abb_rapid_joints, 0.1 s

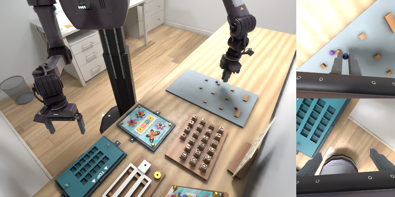R joints 13 -1 -16 95 -19 -99 35, 518 -104 110, 17 -6 -98, -1 -100 6, 110. L joints 67 107 -110 90 -47 6 -10, 194 626 68, 1 0 -100, 99 10 1, 13. Torso joints 839. Base. Camera 876 243 646, -69 -4 -72, 0 100 -5
T_ROB_R: MoveAbsJ [12.8,-0.7,-15.9,94.7,-19.3,-98.8,34.9], vmax, fine, tool0;
T_ROB_R: g_MoveTo 110.0;
T_ROB_L: MoveAbsJ [67.4,107.5,-110.4,90.3,-47.5,6.3,-9.9], vmax, fine, tool0;
T_ROB_L: g_MoveTo 12.9;
Set_torso [839.4];
Set_base [0.0,0.0,0.0];

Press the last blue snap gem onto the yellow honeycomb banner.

T_ROB_R: MoveAbsJ [12.9,-0.7,-15.9,94.5,-19.3,-98.9,34.9], vmax, fine, tool0;
T_ROB_L: MoveAbsJ [70.6,107.4,-108.9,99.3,-51.9,0.1,-3.2], vmax, fine, tool0;
T_ROB_L: g_MoveTo 0.0;
Set_torso [838.6];
Set_base [0.1,-0.1,0.0];
